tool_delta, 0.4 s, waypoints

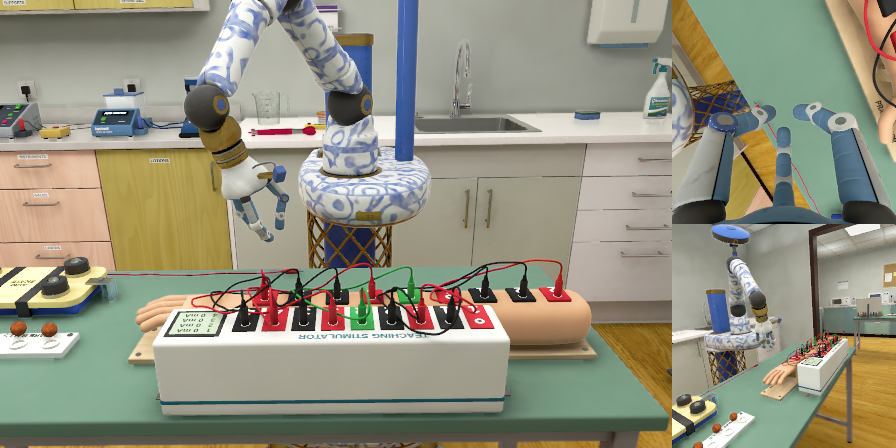R -133 342 924, 34 93 16, -82 37 -43, 24, tips 0 -19 146, 18 10 147, -18 10 147. Base. Camera 1297, -1 34 94, 100 2 0

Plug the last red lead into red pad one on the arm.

R412500552533518533500i500500500m500500500 B500500500
